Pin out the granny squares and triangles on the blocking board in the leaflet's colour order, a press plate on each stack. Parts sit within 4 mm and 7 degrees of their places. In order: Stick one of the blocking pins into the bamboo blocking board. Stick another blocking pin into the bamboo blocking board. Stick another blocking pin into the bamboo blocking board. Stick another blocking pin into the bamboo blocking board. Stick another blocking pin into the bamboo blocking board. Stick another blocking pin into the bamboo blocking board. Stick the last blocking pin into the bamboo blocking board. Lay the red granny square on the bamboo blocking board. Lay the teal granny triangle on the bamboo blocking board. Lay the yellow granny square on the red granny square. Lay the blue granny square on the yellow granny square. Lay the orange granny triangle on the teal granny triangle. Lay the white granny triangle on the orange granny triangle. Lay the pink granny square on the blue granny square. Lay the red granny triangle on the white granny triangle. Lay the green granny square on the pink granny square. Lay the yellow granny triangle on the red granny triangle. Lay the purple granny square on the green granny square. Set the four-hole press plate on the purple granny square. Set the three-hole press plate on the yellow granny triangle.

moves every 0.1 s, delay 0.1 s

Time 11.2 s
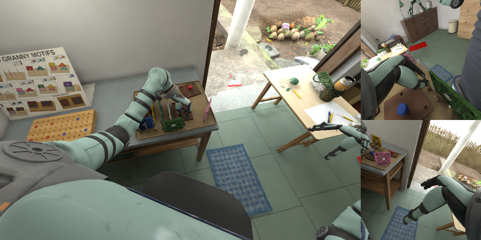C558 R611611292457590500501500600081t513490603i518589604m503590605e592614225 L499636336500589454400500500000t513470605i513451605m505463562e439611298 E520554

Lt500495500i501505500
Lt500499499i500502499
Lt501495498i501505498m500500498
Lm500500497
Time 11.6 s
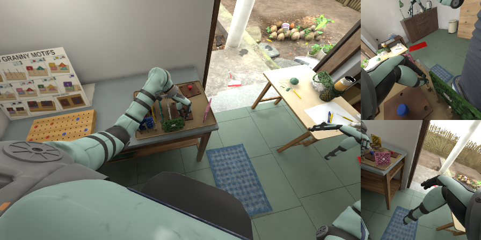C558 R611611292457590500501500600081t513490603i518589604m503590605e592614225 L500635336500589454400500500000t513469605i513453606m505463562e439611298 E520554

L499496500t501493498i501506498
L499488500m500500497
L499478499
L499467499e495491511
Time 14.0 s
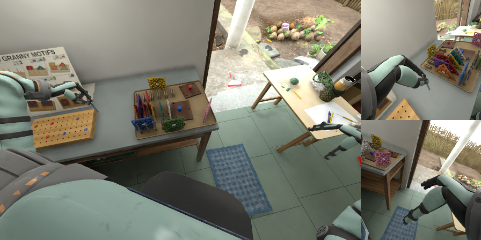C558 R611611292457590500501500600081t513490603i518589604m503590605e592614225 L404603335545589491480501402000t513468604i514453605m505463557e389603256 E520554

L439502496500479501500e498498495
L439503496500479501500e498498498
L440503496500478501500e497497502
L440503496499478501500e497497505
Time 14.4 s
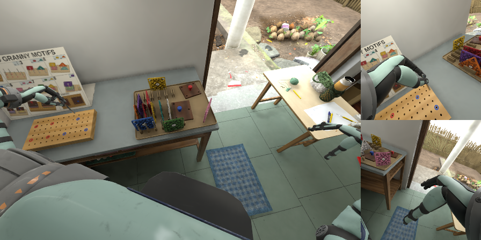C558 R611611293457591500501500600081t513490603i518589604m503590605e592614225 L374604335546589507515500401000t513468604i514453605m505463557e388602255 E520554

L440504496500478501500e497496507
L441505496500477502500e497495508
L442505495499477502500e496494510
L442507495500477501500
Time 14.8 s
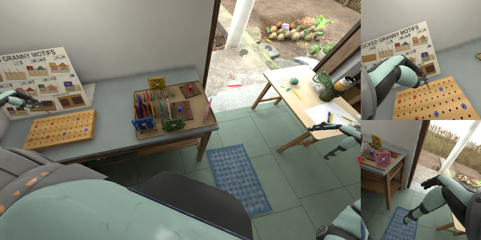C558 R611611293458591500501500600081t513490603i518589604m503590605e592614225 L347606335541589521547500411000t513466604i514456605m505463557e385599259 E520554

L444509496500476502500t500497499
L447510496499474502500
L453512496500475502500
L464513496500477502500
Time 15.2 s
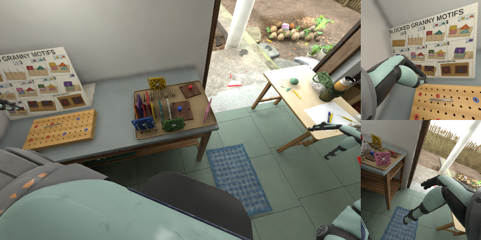C558 R611611292458591500501500600081t513490603i518589604m503590605e593614225 L323610334531589534575499433000t513465604i514456605m505463557e383595263 E520554

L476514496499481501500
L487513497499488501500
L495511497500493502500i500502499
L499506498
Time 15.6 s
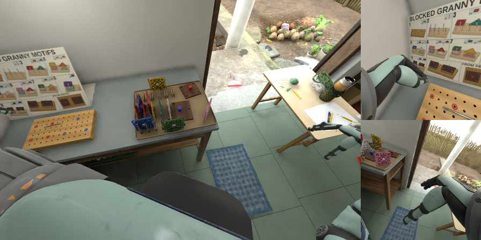C558 R611611292458591500501500600081t513490603i518589604m503590605e593614225 L314617334522589540588500452000t513465604i514456605m505463557e384596265 E520554

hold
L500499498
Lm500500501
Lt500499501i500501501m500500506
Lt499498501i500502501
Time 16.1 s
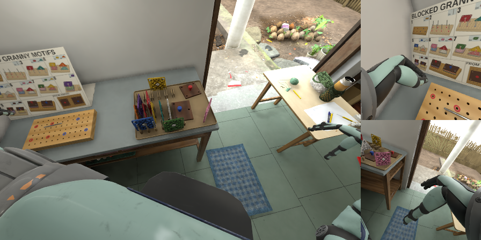C558 R611611293458591500501500600081t513490603i518589604m503590605e593614225 L313618334520589541589501454000t513465604i514455605m505463557e384596264 E520554

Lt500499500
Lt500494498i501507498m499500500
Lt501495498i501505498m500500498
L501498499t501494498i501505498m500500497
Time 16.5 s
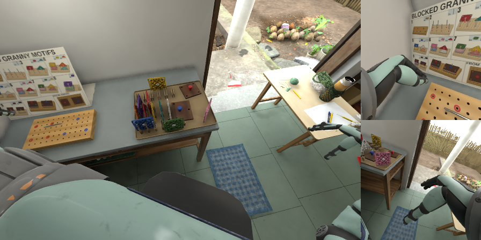C558 R611611292458591500501500600081t513490603i518589604m503590605e593614225 L313618334520589541589501454000t512465605i514457606m505463562e384596264 E520554

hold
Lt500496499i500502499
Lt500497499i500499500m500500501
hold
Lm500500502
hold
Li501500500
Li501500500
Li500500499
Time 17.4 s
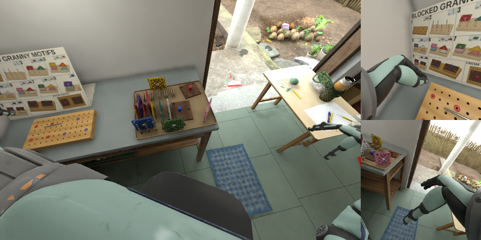C558 R611611293458591500501500600081t513490603i518589604m503590605e593614225 L314618334520589541589501454000t512467605i515458605m505463560e384596264 E520554

hold
hold
hold
hold
hold
Li500499500
hold
hold
hold
hold
hold
hold
Lt500497499
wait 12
Lm500500499
hold
hold
Lt500496498
hold
Lt501495498i501501499
Li501502499m500500498
Lt500496499i501500500
Lt500505501i499487503m500500499
Lt499521503i498471503m500500501
Lt499534501i498461500m500500503
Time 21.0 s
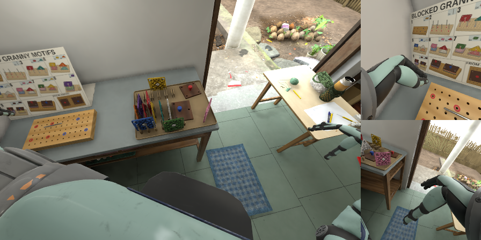C558 R611611293458591500501500600081t513490603i518589604m503590605e593614225 L314618334520589541589501454000t512469605i515453607m505463559e384596264 E520554

Lt501537498i499465497m500500503
Lt501528496i499478496
Li500485496m500500501
hold
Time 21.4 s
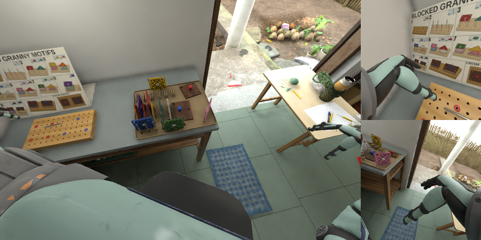C558 R611611292458591500501500600081t513490603i518589604m503590605e593614225 L314618334520589541589501454058t512509604i513414605m505463562e384596264 E520554

Li500497499
hold
L502499499500501500500t500496501i499505501
L504502499499504500500t500491500i499510499
L507504498498506501500t500488496i499511496
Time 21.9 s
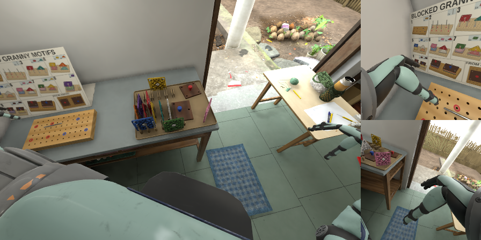C558 R611611293458591500501500600081t513490603i518589604m503590605e593614225 L314619334521589540588501452058t512509604i513414605m505463562e384596264 E520554

L508505498498507501500t500486490i500513489
L509505499498508500500t500488487i500512488
L510506499498510500500t501489490i501510491
L511506499498512501500t501489494i501510496
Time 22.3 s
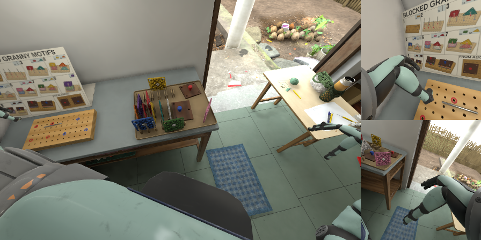C558 R611611293458591500501500600081t513490603i518589604m503590605e593614225 L318622334524591534582500443033t513492594i513431593m505463562e384597263 E520554

L511506499498514501500t501489498i501510499
L512507499498515501500t501488499i501510500
L512507499498516501500t500496499i501504498
L512508499498517501500t499505500i500501500
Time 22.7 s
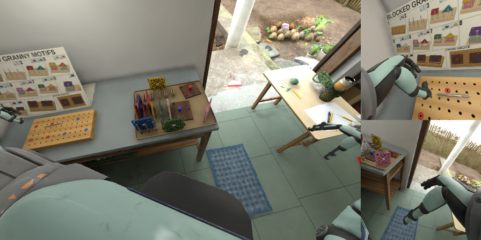C558 R611611293458591500501500600081t513490603i518589604m503590605e593614225 L323626333529592525567499426014t514479590i514443591m505463562e384596263 E520554

L511508499499516502500t500502500i500502500
L510509499499516502500t500499500
L509510499499515501500t501497500
L507511499500513501500t501496500
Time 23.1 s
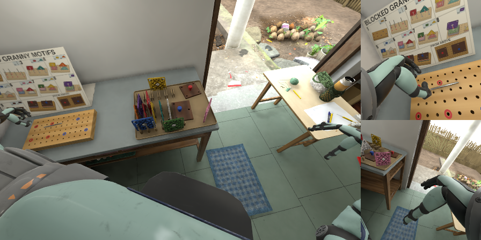C558 R611611293458591500501500600081t513490603i518589604m503590605e592614225 L328631333532594516547499412014t514480590i514444591m505463562e383595265 E520554

L506511499500512501500i500502500
L504511499500510501500t501489497i502510496m500500498
L503510499501507501500t500498500i500500501m500500501
L502508499501504501500t500494498i501505498m500500499
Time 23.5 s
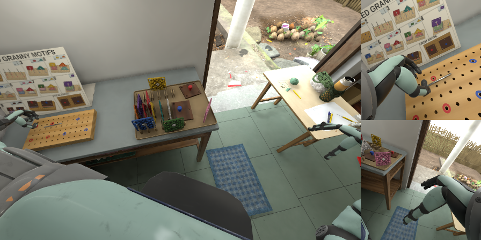C558 R611611292458591500501500600081t513490603i518589604m503590605e593614225 L330636333533594511532499405008t515476590i515447591m505463562e382593268 E520554

L501508499500502500500t500503501i499495502m500500501
L501506499500501500500
L501502499500501500500
Lt500502501
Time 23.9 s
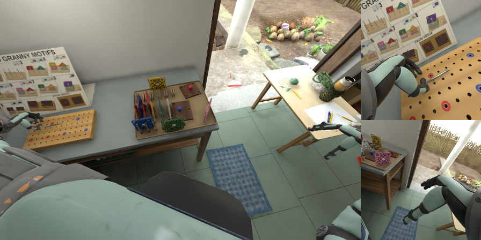C558 R611611292458591500501500600081t513490603i518589604m503590605e593614225 L330641333533594510528500404007t515475590i515446591m505463562e382592270 E520554

hold
hold
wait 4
L501497498
hold
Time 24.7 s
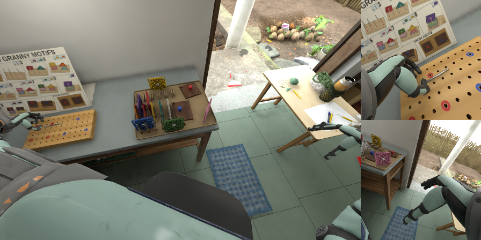C558 R611611292458591500501500600081t513490603i518589604m503590605e593614225 L330641333533594510527500404009t515476590i515445591m505463562e382592270 E520554

L501498499
hold
L501499499
L500504499500501500500
L500510498
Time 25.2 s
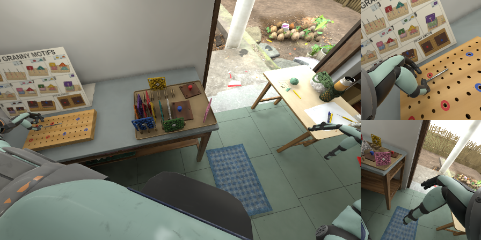C558 R611611293458591500501500600081t513490603i518589604m503590605e592614225 L330642333533594509527500404009t515476590i515445591m505463562e382592271 E520554

L500512498500501501500
L499510499
L500507499
L501505499
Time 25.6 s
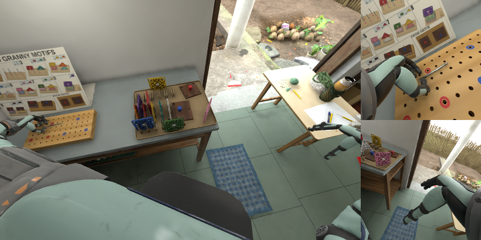C558 R611611292458591500501500600081t513490603i518589604m503590605e593614225 L330647332533594509526500403009t515476590i515445591m505463562e382590273 E520554

L500502499500500500500
hold
hold
hold
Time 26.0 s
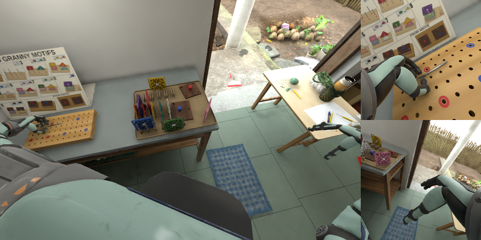C558 R611611293457591500501500600081t513490603i518589604m503590605e592614225 L330648333533594509526500403009t515476590i515446591m505463562e381589274 E520554

Lt499495500i500504500
hold
Li500504500
Li501504500
Li501504500
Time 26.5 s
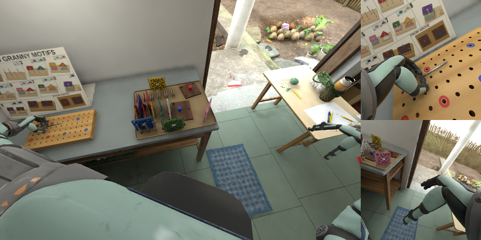C558 R611611293458591500501500600081t513490603i518589604m503590605e592614226 L330648333533594509526500403003t515472590i515450591m505463562e381589274 E520554

Li501504501
Lt500498501i500504501
Lt500497501i500505500
Lt500496500
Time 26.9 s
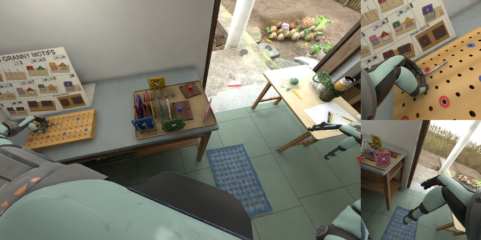C558 R611611293458591500501500600081t513490603i518589604m503590605e592614225 L330648333533594509526500403000t515471590i516454592m505463562e381589274 E520554

Lt500499500i500501500
Lt500499499i500502499
Lt500498498i501504497m500500497
L501498499
L501495498t500497499i501504498
